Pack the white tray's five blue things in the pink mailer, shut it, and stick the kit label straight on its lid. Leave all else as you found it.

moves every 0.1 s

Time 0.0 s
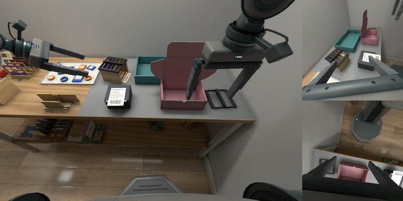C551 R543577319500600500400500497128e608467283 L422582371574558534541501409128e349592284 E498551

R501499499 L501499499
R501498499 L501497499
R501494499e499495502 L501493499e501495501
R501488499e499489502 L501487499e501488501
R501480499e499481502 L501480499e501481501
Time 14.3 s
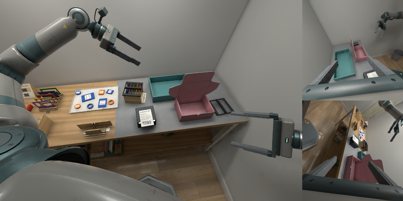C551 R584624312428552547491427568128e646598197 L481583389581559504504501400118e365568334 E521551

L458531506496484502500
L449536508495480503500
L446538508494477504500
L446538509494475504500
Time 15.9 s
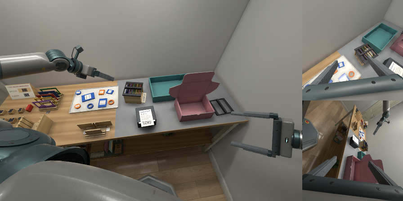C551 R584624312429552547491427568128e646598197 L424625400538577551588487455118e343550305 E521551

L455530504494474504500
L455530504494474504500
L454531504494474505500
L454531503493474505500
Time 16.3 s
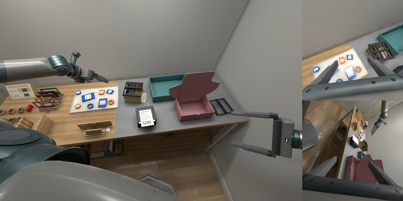C551 R584624312429552547491427568128e646598197 L410635402520582554598488482118e343551305 E521551

L453532503493474504500
L451533503493474504500
L450534502494475504500
L448535502494475505500
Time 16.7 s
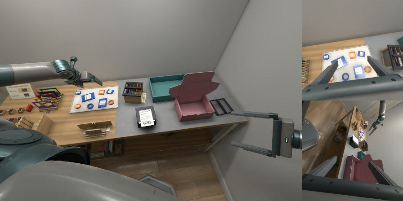C551 R584624312429552547491427568128e646598197 L394646403502586550599492510118e345555307 E521551

L445538502494475504500
L445539502494476504500
L453541503494478504500
L466540503495482503500
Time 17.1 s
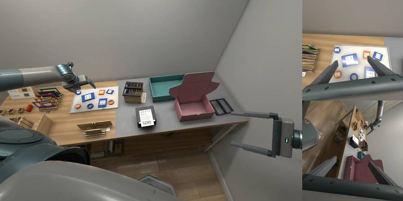C551 R584624312429552547491427568128e646598197 L378658404486589543594498535118e346560310 E521551

L480530503497488503500e510521513
hold
hold
L499500499
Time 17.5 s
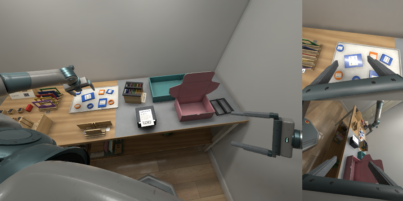C551 R584624312429552547491427568128e646598197 L375664405481590540591500542118e349565313 E521551

hold
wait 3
L500498499
L500497498
hold
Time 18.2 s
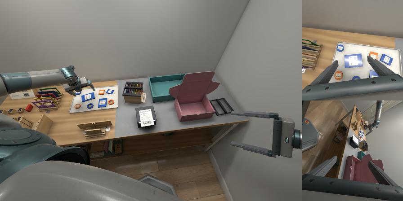C551 R584623312429552547491427568128e646598197 L375664405481590540591500542118e349565313 E521551

hold
hold
hold
L500511500500501500500
L499522502500502500500
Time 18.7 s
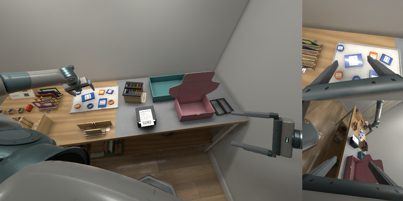C551 R584623312429552547491427568128e646598197 L375664405481590540591500542118e349565313 E521551

L499532503500503500500
L498534504500503500500
L498530504
L498524504
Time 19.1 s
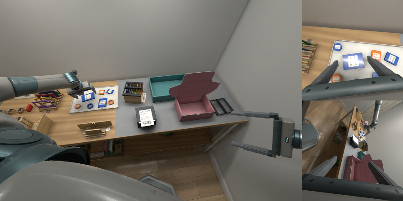C551 R584623312429552547491427568128e646598197 L374675406483590540592500540118e351571315 E521551

R500499498
L500507501
hold
hold
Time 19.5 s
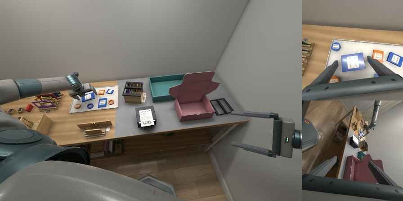C551 R584623312429552547491427568128e646598197 L374679407483590540592500539118e352573316 E521551

hold
L500499499500500500470
hold
hold
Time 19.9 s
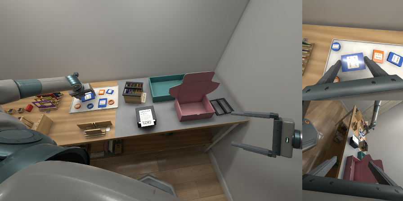C551 R584623312429552547491427568128e646598197 L374679407483590540592500539091e352574316 E521551

hold
L500497499
L500492499500500500496
L500485499
L500473499
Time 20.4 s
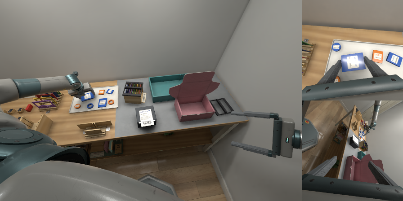C551 R584623312429552547491427568128e646597197 L374677407483590540592500539091e352573315 E521551

L500465499
L500469499
hold
hold
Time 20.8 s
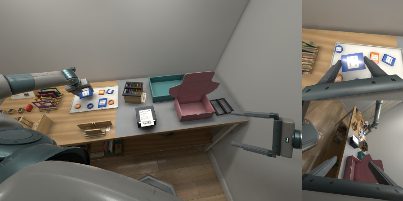C551 R584623312429552547491427568128e646598197 L374668407483590540592500539091e350568314 E521551

hold
hold
hold
L517492494
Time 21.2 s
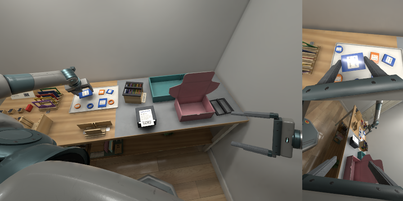C551 R584623312429552547491427568128e646598197 L374668407483590540592500539091e350568314 E521551

L535486489501501500500
L554479484501502500500
L564476482
L569474480500502500500
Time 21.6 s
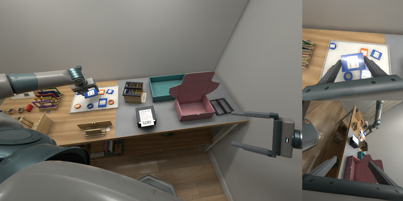C551 R584623312429552547491427568128e646598197 L389663403483590541593500538091e350568315 E521551

L571473480500503499500
L572473479e516513519
L572473479500503499500
L572474479499503500500
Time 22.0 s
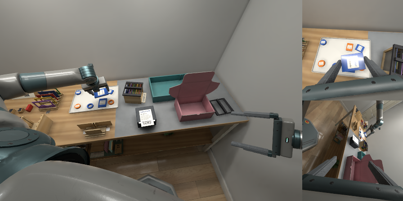C551 R584624312429552547491427568128e646598197 L412655397485590541594500535091e354572319 E521551

L572475479500503500500
L572476480500503500500
L573478479500504500500
L573481479500504500500e546527536
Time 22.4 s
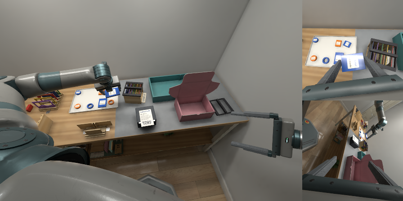C551 R584624312429552547491427568128e646598197 L434648390486590542595500532091e364580328 E521551

L574484479500504500500
L575488479500504500500
R500499499 L575492479
L576497479500503500500e565524535
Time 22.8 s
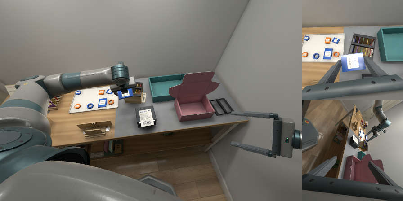C551 R584624312429552547491427568128e646597197 L457644384488590542596500528091e380589339 E521551

L576502479500503500500e567510538
L576507480500504500500e568496540
L575510481500504500500e570485540
L575511483499504500500e572485535
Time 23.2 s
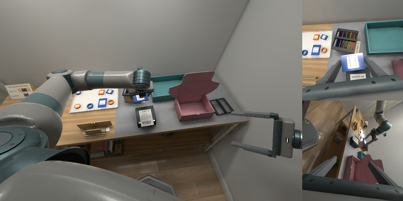C551 R584623312429552547491427568128e646597197 L481646377489590543597500524091e401590351 E521551

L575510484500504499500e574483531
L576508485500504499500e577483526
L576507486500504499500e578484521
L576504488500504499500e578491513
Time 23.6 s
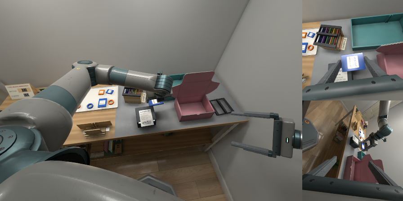C551 R583623312428552547491427568128e646597197 L505649373491590543598500521091e425585359 E521551

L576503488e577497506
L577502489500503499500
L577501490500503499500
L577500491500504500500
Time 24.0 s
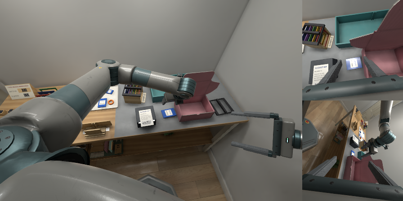C551 R583624312429552547491427568128e645597197 L529651370492590543598500518087e449585360 E521551

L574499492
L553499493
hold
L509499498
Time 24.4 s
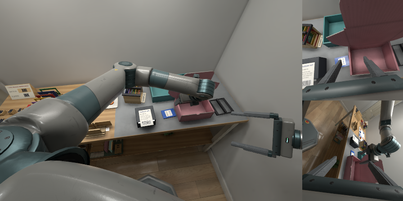C551 R583624312428552547491427568128e645597197 L545651368492590543599501516087e466585357 E521551

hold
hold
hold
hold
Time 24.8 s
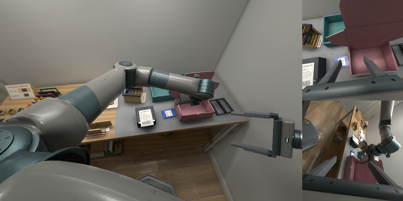C551 R583623312428552547491427568128e645597197 L545651368493590543599500516087e467585357 E521551

R499499499 L493501500500507500505
L486504500500515500500
L481505501499522500500
L480506501499524500500
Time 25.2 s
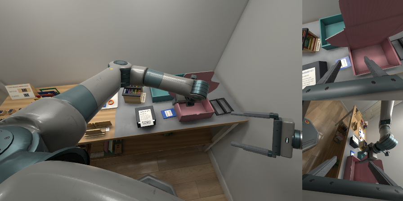C551 R583623312428552547491427568128e645597197 L542652368499590543600501500092e461585358 E521551

L482505501499525500500
L484505500499525501500
L486505499499525501500
L486504499499525501500
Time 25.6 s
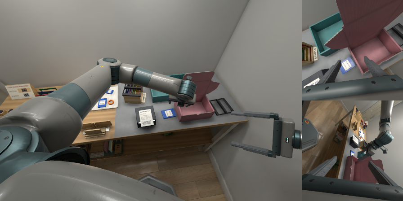C551 R583623312428552547491427568128e645597197 L537654369510591541596501474092e450583361 E521551

L486504500499525500500
L486504500499525500500
L486504499499525500500e467489503
L486504499499525500500
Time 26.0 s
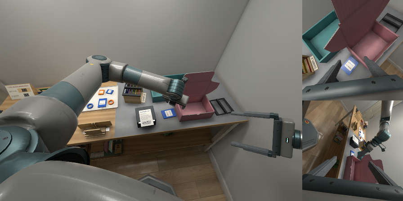C551 R583623312428552547491427568128e646597197 L534655369520591536586502449092e439581362 E521551

L486504498499525500500
L486504498499525500500
L486504498499525500500
L485504498499525500500
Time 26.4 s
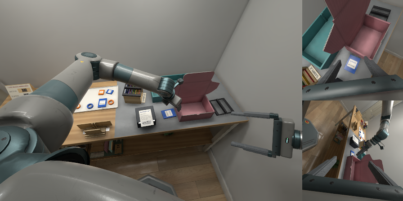C551 R583624312428552547491427568128e645597197 L529657368529591529569501428092e429578362 E521551

L485504498499525500500
L484504499499525500500e475487499
L485507498499525500500e479488499
L487510498499525500500e483490499
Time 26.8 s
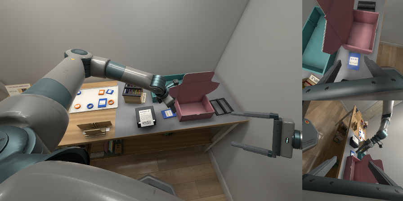C551 R583624312428552547491427568128e646597197 L525659368535592519547501412092e421574362 E521551

L491515498499525501500e491493500
L497518498499523500500e498498500
L499515499500517500500e502498501
L500509499500510500500e504499501
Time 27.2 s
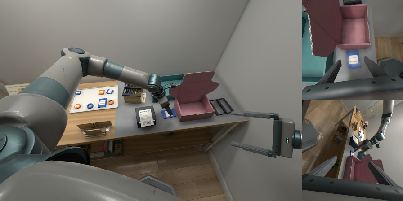C551 R583623312428552547491427568128e646597197 L524664368538592510525500403092e418573362 E521551

Le503499501
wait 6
L498500499
hold
hold
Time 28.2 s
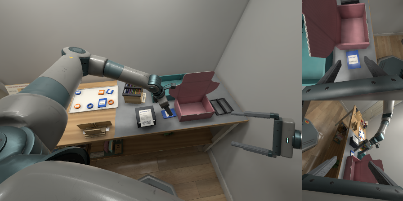C551 R583623312428552547491427568128e646597197 L524665368538592509523500403092e419572362 E521551

L501511500
L504523500
L506533501
L507535501
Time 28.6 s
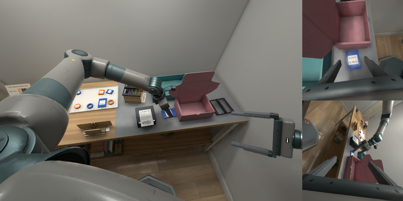C551 R583623312428552547491427568128e646597197 L525670368538592509523500403092e421576362 E521551

L505531501
L504525500
L502516500
hold
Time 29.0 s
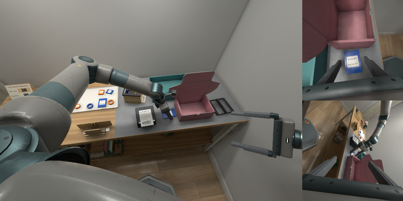C551 R583623312428552547491427568128e646597197 L527679368538592509523500403092e424582360 E521551

hold
hold
hold
L499499499500499500469
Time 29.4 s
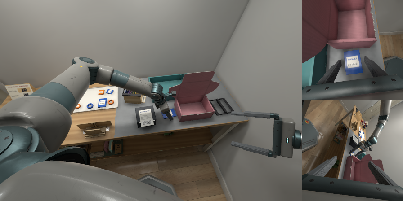C551 R583623312428552547491427568128e646597197 L527680368538592509523500403092e424582360 E521551

hold
hold
hold
L499496499
L499491499
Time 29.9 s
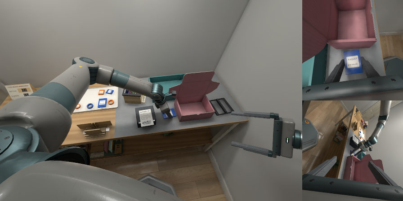C551 R583623312428552547491427568128e646597197 L527680368538592509524500403065e424582360 E521551

L499480499e499486504
L499468500e498478506
L499466500
L499475499
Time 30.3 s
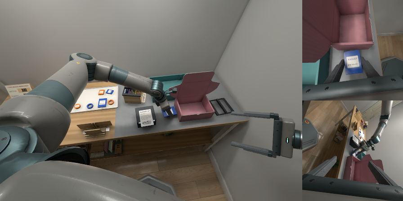C551 R583623312428552547491427568128e646597197 L527672368538592510524500403065e423577362 E521551

hold
hold
hold
hold
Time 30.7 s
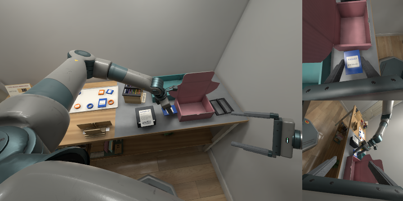C551 R583623312428552547491427568128e646597197 L527669368538592509524500403065e422576362 E521551

L494487498500494500500
L489475496500486500500
L487465494500480499500
L489464494500477500500
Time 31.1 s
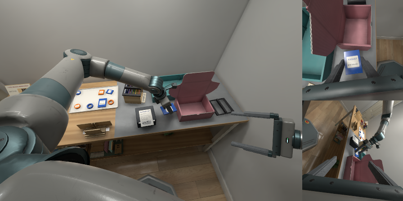C551 R583623312428552547491427568128e646597197 L524663367536592515537500407065e420574362 E521551

L497468494500476500500
L506474495500475500500e517497504
L516483496500475500500
L521490498500475500500
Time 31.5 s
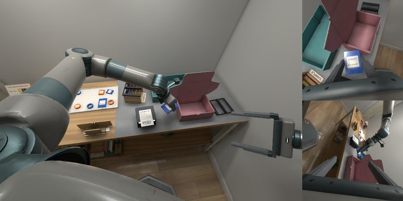C551 R583623312428552547491427568128e646597197 L527655366531592523560500420065e422573363 E521551

L524495500500475500500
L525497502500475500500
L525497503501475500500
L525497504501475500500
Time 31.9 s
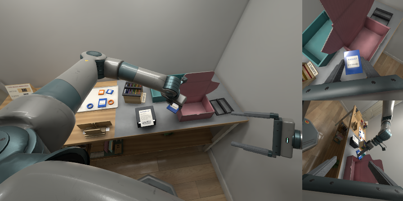C551 R583623312428552547491427568128e646597197 L534654367523592531579500439065e435577363 E521551

L524497504501475500500
L524497505500476500500
L524496505500476499500e544505496
L524496506500476499500
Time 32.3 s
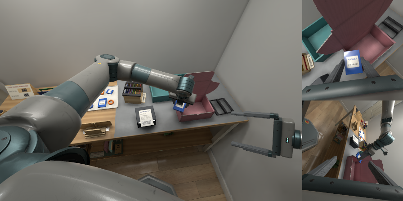C551 R583623312428552547491427568128e645597197 L542654368514592536593500462065e448580362 E521551

L525495506501475499500
L526495506501475500500
L528495506501475500500
L529495506501475500500
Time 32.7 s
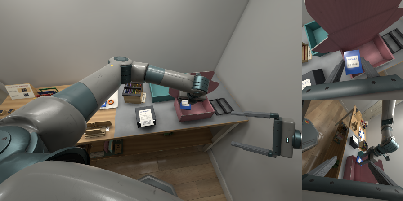C551 R583623312428552547491427568128e645597197 L551652370504592539599500489065e462581359 E521551

L528500507500476500500
L525505507500478500500
L517506505500484500500
hold
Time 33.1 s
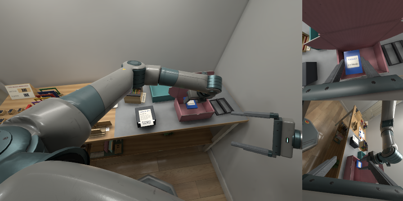C551 R583623312428552547491427568128e645597197 L558654372495592538599501511065e476583355 E521551

hold
hold
hold
hold
